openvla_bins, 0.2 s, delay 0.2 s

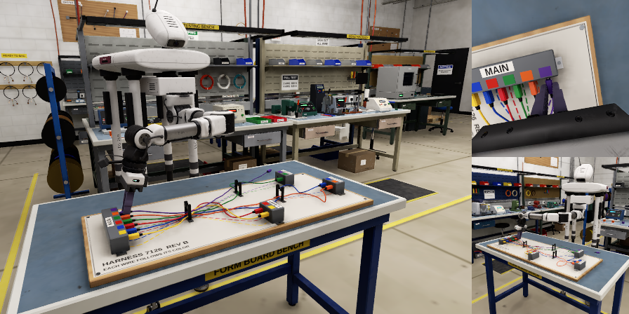R -331 159 934, -21 97 12, -48 -21 85, 11. Base. Camera 437, -1 -97 -25

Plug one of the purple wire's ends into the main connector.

128 129 128 128 128 128 0 128 128 128
